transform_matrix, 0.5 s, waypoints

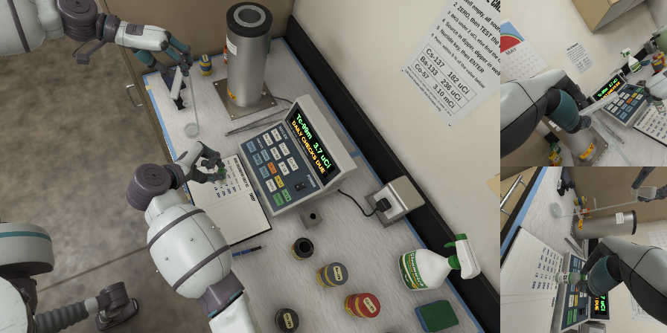R 683 222 142, 66 -27 -70, 44 89 8, 4, tips 22 41 153, 24 75 155, 9 56 79. L 668 471 307, 47 -22 -86, -76 40 -52, 20, tips 21 -36 153, 30 -76 155, 6 -77 154. Camera 571 -130 921, 23 38 -90, 91 -41 6
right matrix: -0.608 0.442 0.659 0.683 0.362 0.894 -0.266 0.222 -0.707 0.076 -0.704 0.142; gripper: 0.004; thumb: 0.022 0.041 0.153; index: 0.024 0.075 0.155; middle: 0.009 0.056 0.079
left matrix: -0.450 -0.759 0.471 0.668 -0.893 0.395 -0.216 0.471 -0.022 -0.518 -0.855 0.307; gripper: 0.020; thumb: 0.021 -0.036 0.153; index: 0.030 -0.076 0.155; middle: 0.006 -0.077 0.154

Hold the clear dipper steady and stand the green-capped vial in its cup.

right matrix: -0.655 0.314 0.687 0.643 0.274 0.946 -0.172 0.341 -0.704 0.076 -0.706 0.128; gripper: 0.000; thumb: 0.023 0.056 0.149; index: 0.026 0.061 0.150
left matrix: -0.450 -0.759 0.470 0.668 -0.893 0.395 -0.217 0.471 -0.021 -0.517 -0.856 0.306; gripper: 0.006; thumb: 0.023 -0.042 0.152; index: 0.030 -0.070 0.153; middle: 0.006 -0.076 0.154
